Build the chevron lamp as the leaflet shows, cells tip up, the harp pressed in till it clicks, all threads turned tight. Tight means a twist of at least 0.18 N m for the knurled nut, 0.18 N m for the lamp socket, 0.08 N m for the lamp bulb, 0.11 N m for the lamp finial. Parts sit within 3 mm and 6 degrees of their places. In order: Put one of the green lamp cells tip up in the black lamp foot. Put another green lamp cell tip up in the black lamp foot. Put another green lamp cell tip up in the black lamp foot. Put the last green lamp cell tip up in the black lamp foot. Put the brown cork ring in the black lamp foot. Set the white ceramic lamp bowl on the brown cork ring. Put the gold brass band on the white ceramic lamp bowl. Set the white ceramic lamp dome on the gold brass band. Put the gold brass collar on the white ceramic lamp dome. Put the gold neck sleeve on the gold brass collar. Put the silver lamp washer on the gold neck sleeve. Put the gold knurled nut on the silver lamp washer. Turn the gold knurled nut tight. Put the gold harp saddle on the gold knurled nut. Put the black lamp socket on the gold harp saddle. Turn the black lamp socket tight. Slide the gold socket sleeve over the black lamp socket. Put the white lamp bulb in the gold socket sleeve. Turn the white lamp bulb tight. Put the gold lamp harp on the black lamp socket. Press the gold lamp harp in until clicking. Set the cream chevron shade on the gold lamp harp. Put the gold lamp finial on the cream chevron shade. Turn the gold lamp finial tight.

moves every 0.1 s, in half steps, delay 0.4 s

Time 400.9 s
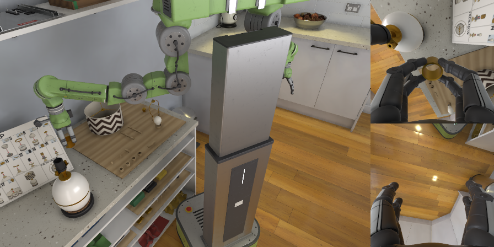C537 R638698590500600500406500534126t518426647i518574647m482574647r482426647e590656534 L371670449499600500437499578020t519518646i518482646m482482645r482518646e445620465

L504498444500484500500
L502510455498488500500
L503516473
L502508487
hold
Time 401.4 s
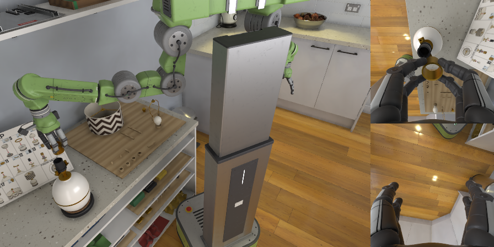C537 R638698590500600500406500534126t518426647i518574647m482574647r482426647e590656534 L372660427500600500418500557020t519518646i518482646m482482645r482518646e441614457

hold
hold
hold
L504500499498498502500
L506504499499498504500
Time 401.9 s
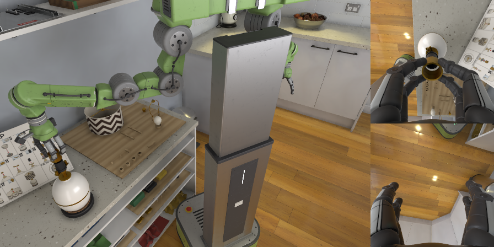C537 R638698590500600500406500534126t518426647i518574647m482574647r482426647e590656534 L372663422500600500416500554020t519518646i518482646m482482645r482518646e441615455

L506508501
L504512501
L502516500
L500514500
L500508498
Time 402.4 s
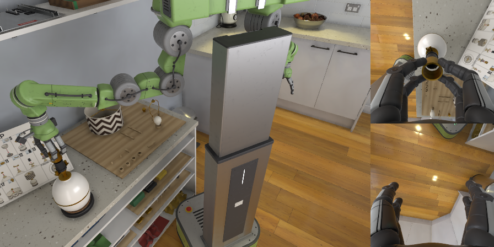C537 R638698590500600500406500534126t518426647i518574647m482574647r482426647e590656534 L373664422498600499415499553020t519518646i518482646m482482645r482518646e442617456

hold
hold
hold
L502516502
L502532502
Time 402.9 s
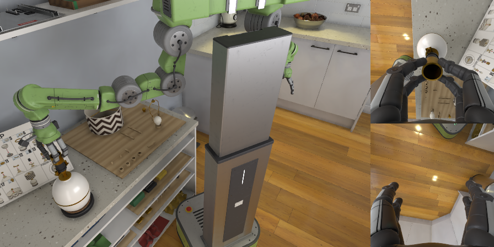C537 R638698590500600500406500534126t518426647i518574647m482574647r482426647e590656534 L373667422498600499415499553020t519518646i518482646m482482645r482518646e442618456

L502538500
L502532500t500495498i501508497m501506498r501493497
L502518500t500498499i500503499m500502499r500497499
Lt500501500i500499500m500499500r500501500
Lt500501500i500499500m500499500r500501500
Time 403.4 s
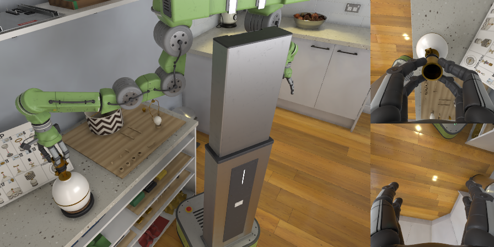C537 R638698590500600500406500534126t518426647i518574647m482574647r482426647e590656534 L373672423499600499415499553020t519518646i518482646m482482645r482518646e443621456

Lt500502500i500498500m500498500r500502500
Lt500502500i500498500m500498500r500502500
Lt500506500i500494500m500494500r500506500
Lt500507501i500493501m500493501r500508501
Lr500506501
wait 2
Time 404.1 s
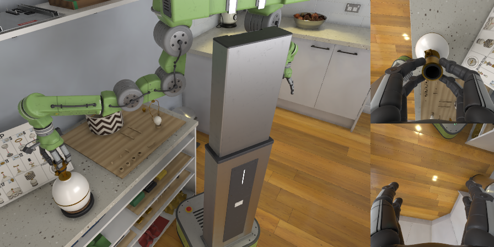C537 R638698590500600500406500534126t518426647i518574647m482574647r482426647e590656534 L373675423498600499415499553026t519521646i518479646m482479645r482521646e443622456

Li500499500
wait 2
L503476504
L506456511
L516462532
L523484551500498500500t499503500i500498500m500497501r500502500
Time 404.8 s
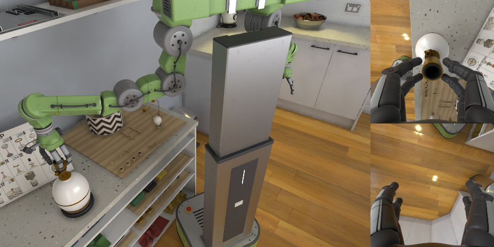C537 R638698590500600500406500534126t518426647i518574647m482574647r482426647e590656534 L373675423498600499415499553039t519527647i518472647m482473646r482527647e443622456

L523498563500496498500t499505500i500496500m500495501r500505500
L517504572502494498500
L511514594502494498500m500497500r500503500
L508520614502492500500
L507526629502492500500
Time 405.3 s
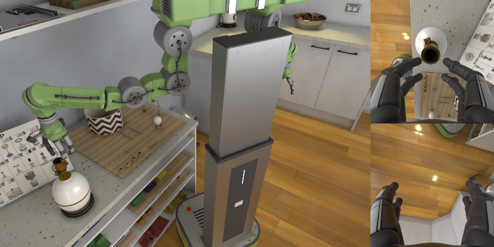C537 R638698590500600500406500534126t518426647i518574647m482574647r482426647e590656534 L377668432498600498415499552043t518530647i518471647m482471647r482529647e448622461

L507526631502490500500
L507528627502490498500
L507526619502490500500
L509522596502492500500
L511520573502492500500
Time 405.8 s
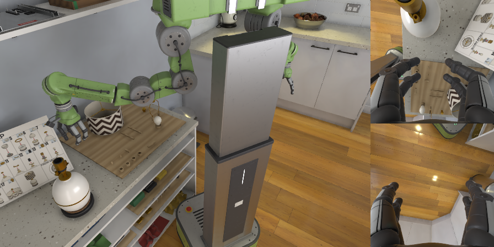C537 R638698590500600500406500534126t518426647i518574647m482574647r482426647e590656534 L379673462498600498411499546048t518532647i518468647m482468647r482532647e454628473

L514518567502492500500
L518520568502492500500
L523520571502492500500
L527522570502492500500
L528520564502494500500
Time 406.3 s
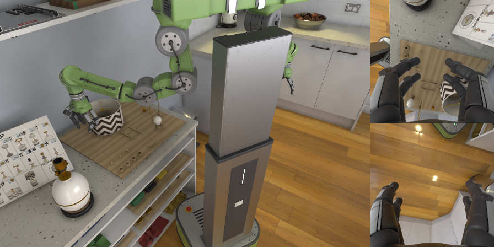C537 R638698590500600500406500534126t518426647i518574647m482574647r482426647e590656534 L381680487499600498408500538048t518532647i518468647m482468647r482532647e457633480

L531520559502494500500
L541524572502490500500
L553532592502488500500
L562538605502488500500
L565540610502488500500
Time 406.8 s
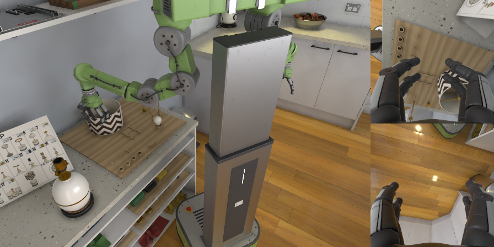C537 R638698590500600500406500534126t518426647i518574647m482574647r482426647e590656534 L388685505499600499405500532048t518532647i518468647m482468647r482532647e461637484

L564542608502486500500
L562542605502488500500
L555538592502490500500
L548532573502492500500
L544528551504494499500
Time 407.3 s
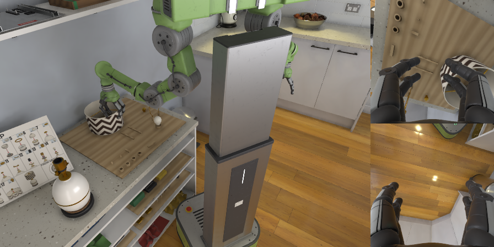C537 R638698590500600500406500534126t518426647i518574647m482574647r482426647e590656534 L403695532499600499402500521048t518532647i518468647m482468647r482532647e467643490

L543526537504496499500
L547526526502496500500
L551526521502496500500
L562524519502496500500
L573520519502496500500
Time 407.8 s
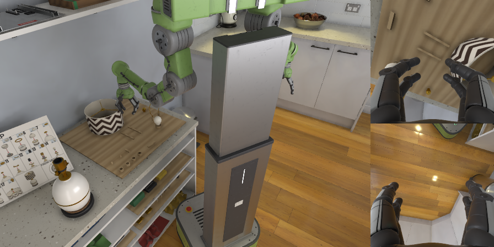C537 R638698590500600500406500534126t518426647i518574647m482574647r482426647e590656534 L416704550500600499401500514048t518532647i518468647m482468647r482532647e469647495

L591518518
L601516516502496500500
L587516509
L565518500500498498500
L548520495
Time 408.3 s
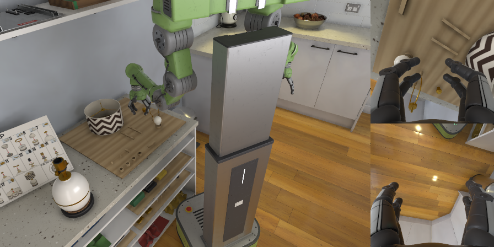C537 R638698590500600500406500534126t518426647i518574647m482574647r482426647e590656534 L434710556499600500401499511048t518532647i518468647m482468647r482532647e477650492

L537522491
L521514492
hold
hold
hold
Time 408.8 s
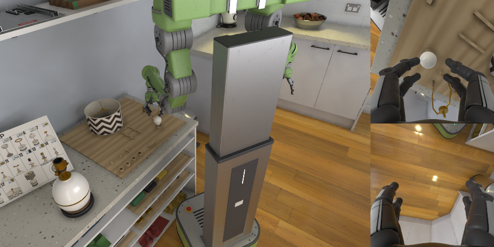C537 R638698590500600500406500534126t518426647i518574647m482574647r482426647e590656534 L452715557499600499400500509048t518532647i518468647m482468647r482532647e482652487

hold
hold
L497500496
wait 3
L500510498
L500522498
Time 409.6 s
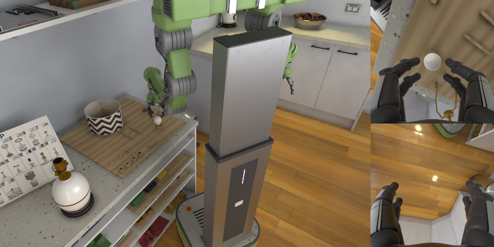C537 R638698590500600500406500534126t518426647i518574647m482574647r482426647e590656534 L452716557500600500400500509048t518532647i518468647m482468647r482532647e483653486

L500532498
L500536498
L500534498
L500528498
L499516496
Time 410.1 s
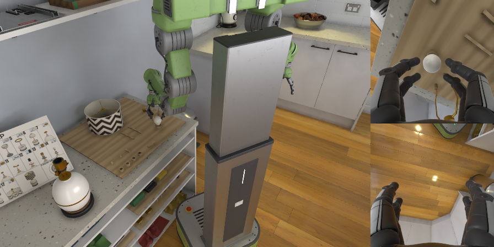C537 R638698590500600500406500534126t518426647i518574647m482574647r482426647e590656534 L452720557500600499400500509048t518532647i518468647m482468647r482532647e482653487

L499506496
hold
Lt500497500i500503500m500504500r500497500
Lt500491500i500509500m500509500r500491500
Lt500487500i500512500m500513500r500488500
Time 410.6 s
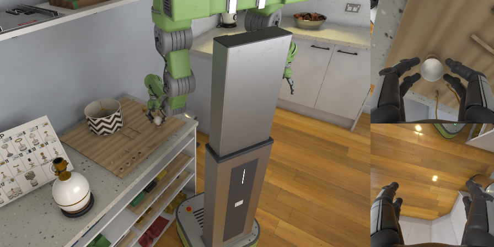C537 R638698590500600500406500534126t518426647i518574647m482574647r482426647e590656534 L452726557500600500400500509048t518532647i518468647m482468647r482532647e482654487

Lt500487500i500512500m500513500r500488500
Lt500497499i500504499m500505499r500496499
Lt500496497i500507497m500508496r500494497
Lt500492496i500512495m500513494r500489495
hold
Li500510497r500490497
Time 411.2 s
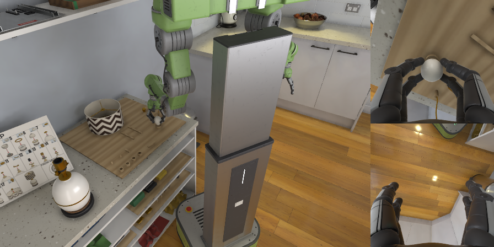C537 R638698590500600500406500534126t518426647i518574647m482574647r482426647e590656534 L452726557500600500400500509027t518521648i518478647m482477648r482521647e482654487

Lm500511497
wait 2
L500476498
L493454497502498500500
L467448496502492500500
L437456491500484500500
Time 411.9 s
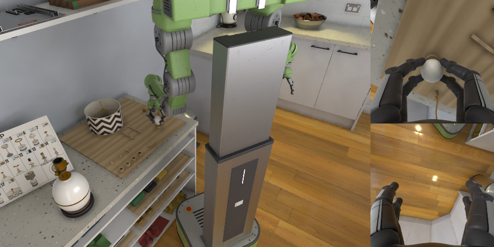C537 R638698590500600500406500534126t518426647i518574647m482574647r482426647e590656534 L452726557500600500400500509025t518521646i518480646m482479646r482521646e482654487

L404458489498472500500
L386456486498464500500
L379456481500458500500
L386460478500456500500
L408466474498458500500
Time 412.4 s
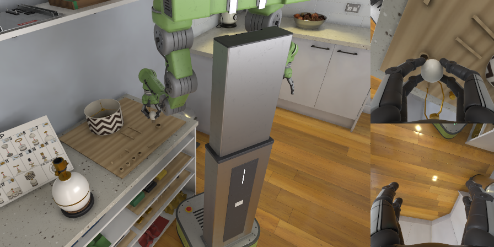C537 R638698590499600500406500534126t518426647i518574647m482574647r482426647e590656534 L441715556500600500400500497025t518521646i518480646m482479646r482521646e479652489

L432470470498460500500
L450472460498458502500
Re500502500 L458468449500452502500e492488487
L459464430500436500500
L452456415500422500500
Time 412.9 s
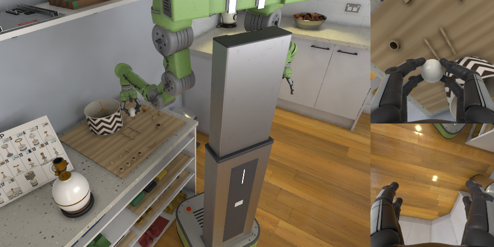C537 R638698590500600500406500534126t518426647i518574647m482574647r482426647e590656534 L414705550501600500408501461025t518521646i518480646m482479646r482521646e468648495

L449454410498414500500
L449456410498410500500
L452460413498410500500
L452460415498410498500
L454460415498410498500
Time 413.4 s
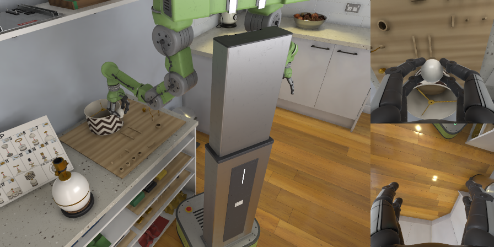C537 R638698590500600500406500534126t518426647i518574647m482574647r482426647e590656534 L402695532500600501447501415025t518521646i518480646m482479646r482521646e466646490

L455462417500410500500
L458462416500410500500
Re500502500 L460462416498410500500e472474483
Re500504500 L466462411498410500500e478462478
Re500504500 L473462407498412500500e483456475
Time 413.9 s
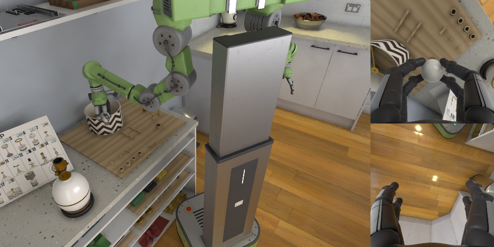C537 R638698590500600500406500534126t518426647i518574647m482574647r482426647e590656534 L390685510500600501527501404025t518521646i518480646m482479646r482521646e460644486

Re500504500 L478460402500412500500e487454472
L482458398500410500500e486456470
Re500498500 L485458393500410500500e484458468
Re500502500 L486456389498410500500e484456466
Re500506500 L487458384498412498500e479456463
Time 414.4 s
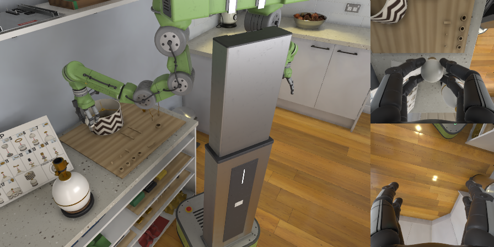C537 R638698590500600500406500534126t518426647i518574647m482574647r482426647e590657534 L381675486500600501589500454025t518521646i518480646m482479646r482521646e455635479

L487454380498412500500e475456460
Re500498500 L486454377498416500500e471456454
L486456377500422500500e469460451
L488464386500434500500
L489470402498448500500
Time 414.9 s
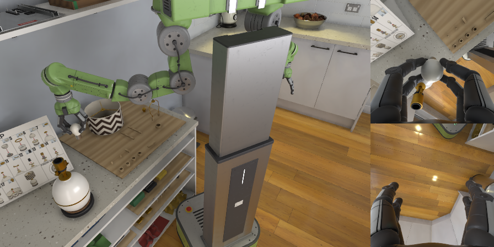C537 R638698590500600500406500534126t518426647i518574647m482574647r482426647e590657534 L378664457500600501594500533025t518521646i518480646m482479646r482521646e450623470

L490480424498462500500
L490490443498472500500
L492506457498480500500
L495514470498488502500
L497512484498494502500
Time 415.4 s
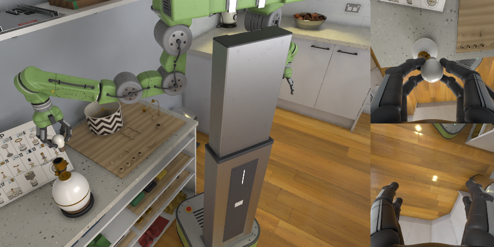C537 R638698589500600500406500534126t518426647i518574647m482574647r482426647e590657534 L374655429500600501562499578025t518521646i518480646m482479646r482521646e442616458

hold
hold
hold
hold
hold
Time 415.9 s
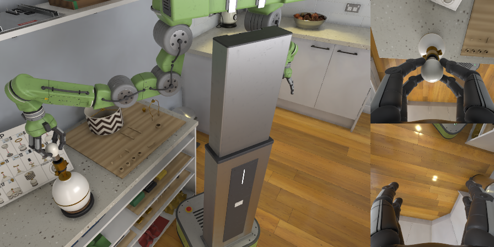C537 R638698590500600500406500534126t518426647i518574647m482574647r482426647e590657534 L372657422500600501554500584025t518521646i518480646m482479646r482521646e439617454

hold
L504500501
hold
hold
hold
L502500500
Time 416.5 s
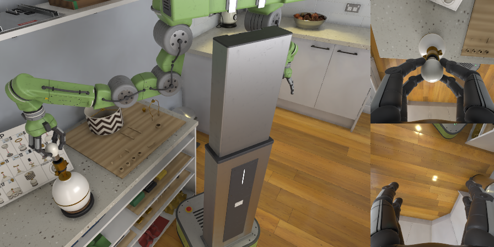C537 R638698590500600500406500534126t518426647i518574647m482574647r482426647e590657534 L373657423499600500554500584025t518521646i518480646m482479646r482521646e439617454

L504502497
L504508497
L504512499
L502514500
L502512500
hold
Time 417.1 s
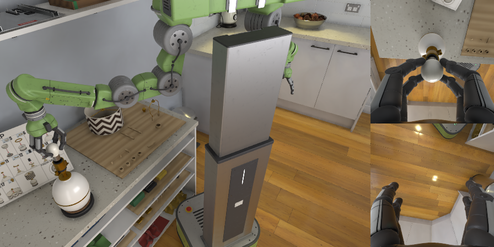C537 R638698590500600500406500534126t518426647i518574647m482574647r482426647e590657534 L373658423499600500554500584025t518521646i518480646m482479646r482521646e440618454

L502502500
hold
Li501510497m501511497r501491498
L502498500500496500500i501510497m501511497r501491498
L502502500500478498500i501510497m501511496r501491497
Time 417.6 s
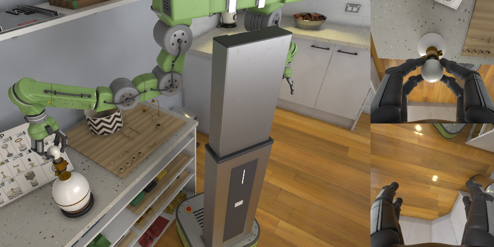C537 R638698590500600500406500534126t518426647i518574647m482574647r482426647e590657534 L373661423500600500554500584025t518521646i518480646m482479646r482521646e440620454

L502504500500462500500i501510497m501511496r501490497
L502506502500458500500i501510497m501511496r501490497
L502508500500472500500i501510497m501511497r501491497
L502504500500528500500i501510497m501511497r501491497
L502502500500586500500i501510497m501511497r501491498
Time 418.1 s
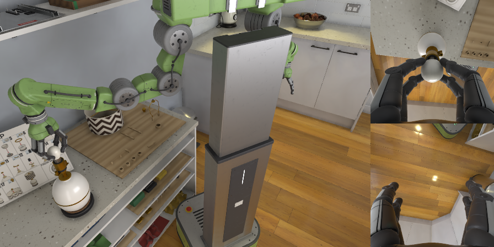C537 R638698590500600500406500534126t518426647i518574647m482574647r482426647e590657534 L373661423500600500541500591025t518521646i518480646m482479646r482521646e440621454

L502502500500616500500i501510497m501511496r501491497
L502502500500622500500i501510497m501511496r501491497e505474503
L500502500500622500500i501510497m501511496r501491497
L500502500500622500500i501510497m501511497r501491498
L500502500500622500500i501510497m501511497r501491497
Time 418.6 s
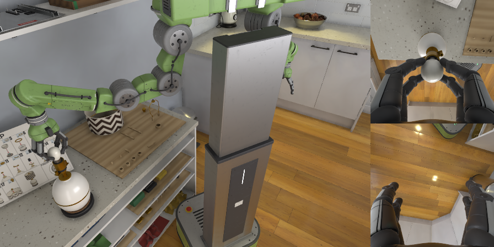C537 R638698590500600500406500534126t518426647i518574647m482574647r482426647e590657534 L373662423500600500572500569025t518521646i518480646m482479646r482521646e440620455

L500502500500622500500i501509497m501511497r501491497
L498502500500622500500i501509497m501511497r501490497e502474502
L498502500500622500500i501509497m502511496r502491497
L498502502500622500500t499492497i502509497m502510497r502490497
L498502502500622500500i502509497m502510497r502490497
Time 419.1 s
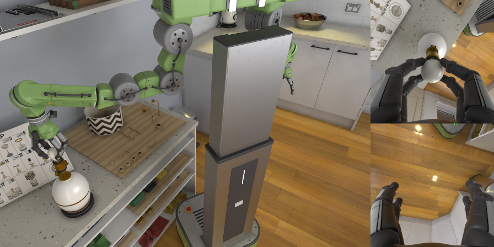C537 R638698590500600500406500534126t518426647i518574647m482574647r482426647e590656534 L373663422500600500594500466025t518521646i518480646m482479646r482521646e441614455

L498500502500622500500i502509497m502510497r502490497e500494502
L498500502500622500500i502508497m502510497r502490497
L499502504500622500500i502508498m502510497r502490498e500502502
L499500504500622500500i502508498m502510497r502490498
L501500504500622500500i502509498m502510497r502490498e502504502
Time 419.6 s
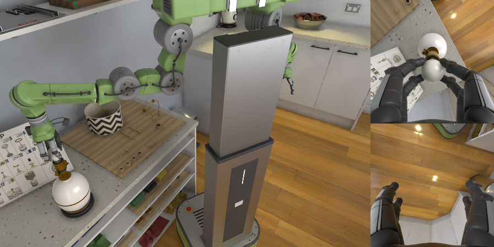C537 R638698590500600500406500534126t518426647i518574647m482574647r482426647e590656534 L373663423500600500511500401025t518521646i518480645m482480646r482521646e442609455

L501502504500622500500i502509497m502510497r502490497
L501502504500622500500i502509497m502510497r502490497e502504502
L501500504500622500500i502509497m502510497r502490497e502506502
L503500504500622500500i502509497m502510497r502490497
Re500498500 L503500504500622500500i502508497m502510497r502490497e502504502
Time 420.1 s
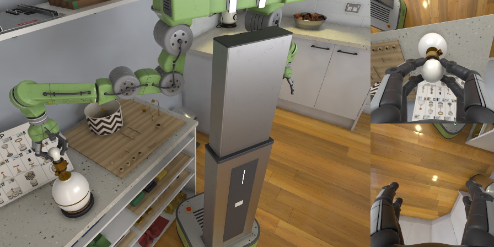C537 R638698589500600500406500534126t518426647i518574647m482574647r482426647e590657534 L373663423500600500416500445025t518521646i518480645m482480646r482521646e442609456

L503502504500622500500i502508498m502510497r502490497
L503502504502622500500i502509497m502510497r502490497e502502500
L505500503502622500500i502509497m502510497r502491497e502506500
L504500501502616500500t500494498i501507498m501508498r501493498
L504500501500588500500t500498499i500502499m500503499r500498499
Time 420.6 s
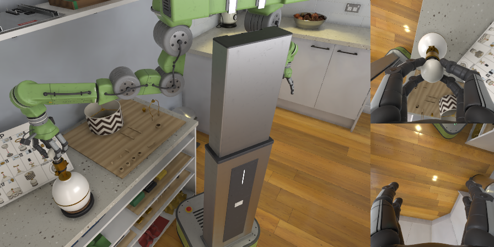C537 R638698589500600500406500534126t518426647i518574647m482574647r482426647e590657534 L373663423500600499414500551025t518521646i518480645m482480646r482520646e442609456

L504500501500556502500t500501500i500499500m500499500r500501500
L503500504500526502500t500501500i500499500m500499500r500501500
L504500501t500502500i500499500m500499500r500502500
Lt500503500i500498500m500498500r500503500
Lt500507500i500495500m500494500r500507500
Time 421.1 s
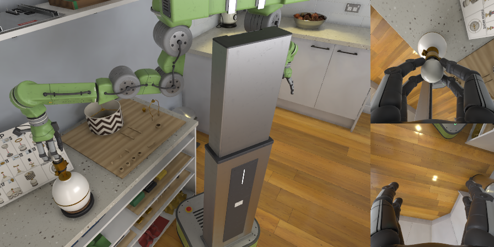C537 R638698590500600500406500534126t518426647i518574647m482574647r482426647e590657534 L373663423500600500484500599027t518521646i518478645m482478646r482521646e442608456

Lt500507501i500492501m500492500r500507501
Li500492501r500506501
L500496500500494500500i500496501
L498494500500480500500t500501500
L498492498500456500500r500501500
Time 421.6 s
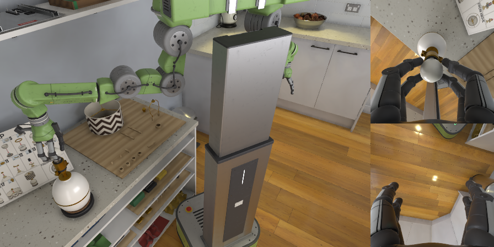C537 R638698590500600500406500534126t518426647i518574647m482574647r482426647e590657534 L373663423500600500487500599039t518528646i518473646m482472646r482527646e443608456

L500494498500420500500
L500496500500392500500
L502500500500380500500
L502498500500378500500
L502498500500378500500
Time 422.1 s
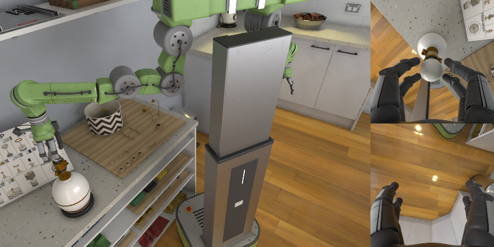C537 R638698590500600500406500534126t518426647i518574647m482574647r482426647e590657534 L373662423500600500456500590046t518531646i518469647m482469646r482530647e442609456

L500498500500378500500
L500500500500378500500
L502500498500378500500
L502500498500378500500
L502500500500378500500
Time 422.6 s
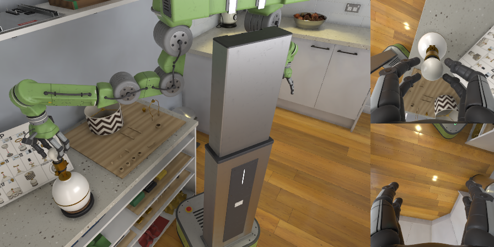C537 R638698590500600500406500534126t518426647i518574647m482574647r482426647e590657534 L373662423500600500400500501046t518531646i518469647m482469646r482531647e441615455

L502498500500378500500
L502498500500378500500
L500500500500378500500e498504498
L500500500502378500500
L502498500502378500500e500498500
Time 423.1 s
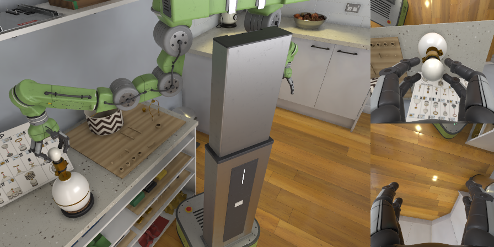C537 R638698590500600500406500534126t518426647i518574647m482574647r482426647e590657534 L373662423500600500455500411046t518531646i518469647m482469646r482531647e440621455

L502498500500378500500e502498500
L502498500500378500500e502498502
L502500500500378500500e500500500
L502500500500378500500e500500500
L502500500500378500500e500500500
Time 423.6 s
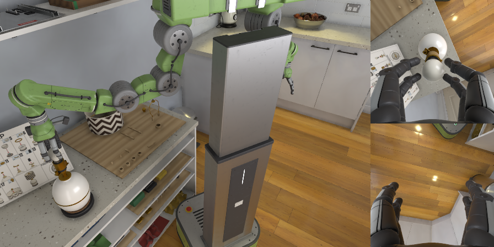C537 R638698590500600500406500534126t518426647i518574647m482574647r482426647e590656534 L373662423500600500560500420046t518531646i518469647m482469646r482531647e439622454

L502500500500378500500e500500500
L502498500500376500500e500500500
L500498500500376500500
L502498500500388500500t500496500i500504500m500503500r500496500
L502498500500420502500t500491500i500510500m500509500r500490500
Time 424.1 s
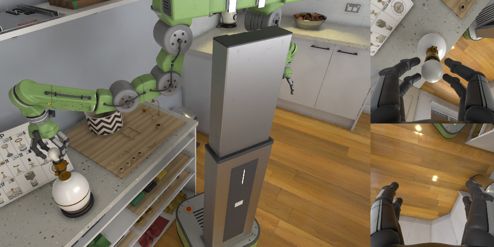C537 R638698590500600500406500534126t518426647i518574647m482574647r482426647e590657534 L373662423500600500598500518046t518531646i518469647m482469646r482531647e439622454

L502500500500452502500t500488500i500512500m500511500r500488500
L502500500500478500500t500489500i500512500m500511500r500489500
L502498500t500495500i500501500m500499500r500498500
Lt500498499i500504498m500504498r500495498
Lt500495497i500510496m500510496r500490496
